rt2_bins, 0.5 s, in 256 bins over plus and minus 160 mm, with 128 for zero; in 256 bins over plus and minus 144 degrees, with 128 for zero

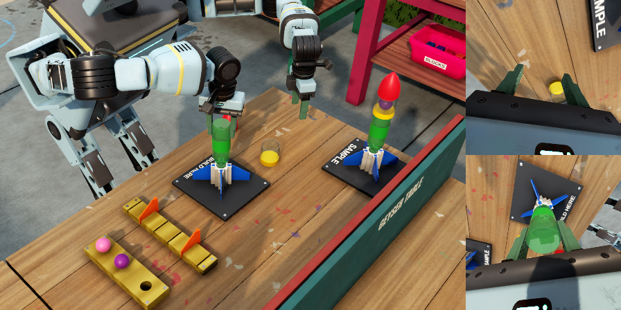R 501 -51 204, 0 -1 -100, -89 -45 0, 50. L 562 257 133, 1 0 -100, 75 -66 1, 70. Base. Camera 1185 -928 1105, -44 60 -66, 80 61 2

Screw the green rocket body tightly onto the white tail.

0 128 127 128 128 128 106 104 128 128 128 128 128 128 92 128 128 128
